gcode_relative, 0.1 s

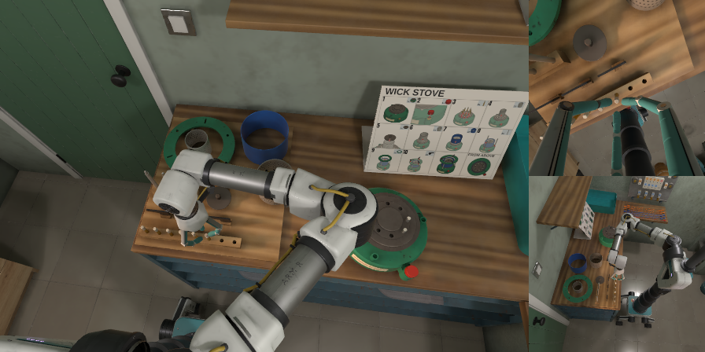R 360 -79 958, 0 0 -100, -84 -55 0, 21, tips 0 -17 199, 15 8 199, -15 8 199. Base. Camera 109 -331 1893, 44 10 -89, 14 -99 -4

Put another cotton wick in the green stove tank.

G91 G1 X2.3 Y-0.1 Z-7.0 A0.0 B0.0 C0.0 S21.2
